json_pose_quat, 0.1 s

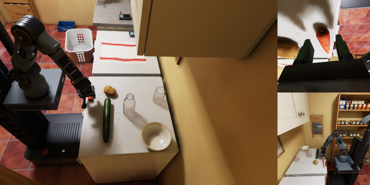R 380 -36 49, 3 26 -96, -99 -12 -7, 54. Camera 566 -699 941, 13 61 -79, 99 -9 9
{"arm": {"position": [0.380, -0.036, 0.049], "rotation": [0.111, -0.743, 0.655, 0.075], "gripper": 0.054}}

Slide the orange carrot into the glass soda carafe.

{"arm": {"position": [0.381, -0.029, 0.027], "rotation": [0.108, -0.741, 0.659, 0.072], "gripper": 0.014}}
